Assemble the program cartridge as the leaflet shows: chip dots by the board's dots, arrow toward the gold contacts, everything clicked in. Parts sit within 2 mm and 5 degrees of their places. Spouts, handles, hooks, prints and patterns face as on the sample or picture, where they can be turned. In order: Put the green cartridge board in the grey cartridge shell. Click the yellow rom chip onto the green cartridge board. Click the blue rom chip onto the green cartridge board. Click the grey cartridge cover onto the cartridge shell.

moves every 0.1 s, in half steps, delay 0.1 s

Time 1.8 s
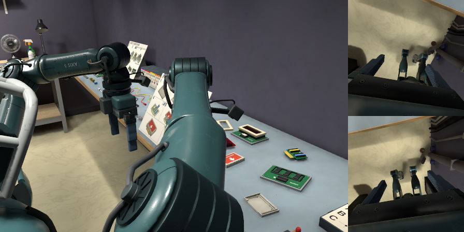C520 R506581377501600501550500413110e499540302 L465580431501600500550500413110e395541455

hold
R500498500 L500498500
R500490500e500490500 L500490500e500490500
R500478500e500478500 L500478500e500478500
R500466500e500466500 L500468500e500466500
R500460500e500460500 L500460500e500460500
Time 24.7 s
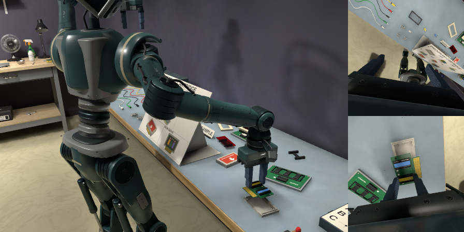C520 R560632449500600500407500464038e493552426 L454525630501600500575500433110e381486631

R497528486e502508502
R500514498e504504502
Re500502500
hold
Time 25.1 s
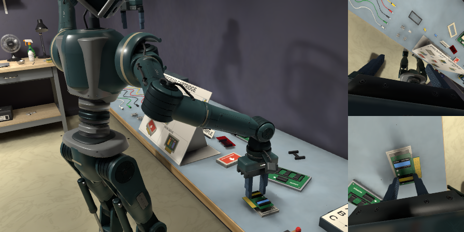C520 R559637446500600500406500467038e492553426 L454525630501600500575500433110e380486631

R500500500
hold
R504502498500500502500
R506504496502498502500
R506508496502498502500
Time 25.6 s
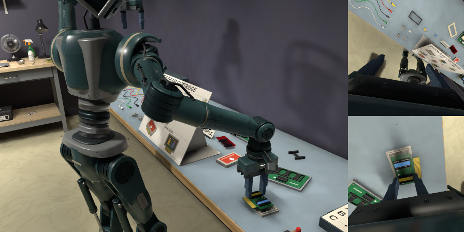C520 R559637446500600500406500467038e492553426 L454525630501600500575500433110e381486631

R502510496502500502500
R500510498
R500510498
R500514500
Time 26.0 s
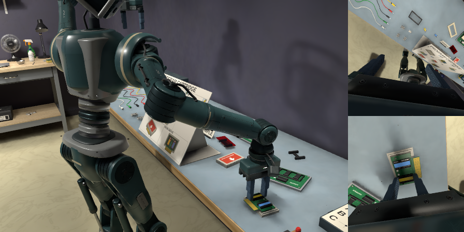C520 R560639445499600502406500466038e494554427 L454525631501600500575500433110e381486631

R500518500
hold
hold
hold
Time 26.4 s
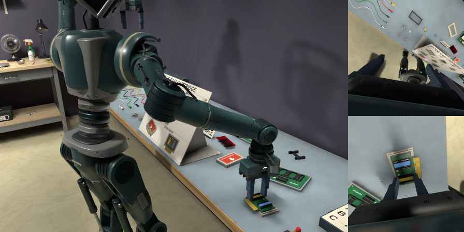C520 R560639446499600502406500466038e494554427 L453525631501600500575499433110e380486631

R500512498
R500502498
R500492498
R500484498e492500498
R502484494
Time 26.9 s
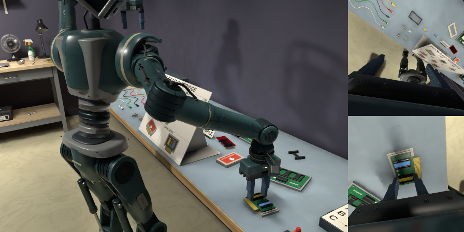C520 R560638445499600502406499466038e494553427 L454525630500600500575500433110e381486631

R503494488
R504500490
hold
hold
